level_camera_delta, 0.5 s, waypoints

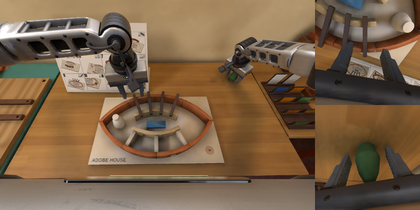R 409 493 487, 30 94 18, -51 0 86, 62. L -86 353 267, 0 100 0, -99 0 -16, 50. Base. Head 0 58. Camera 516, 0 85 53, 100 0 0

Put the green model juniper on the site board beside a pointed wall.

R500499500500500500467 L367471463499450500500 B500500500
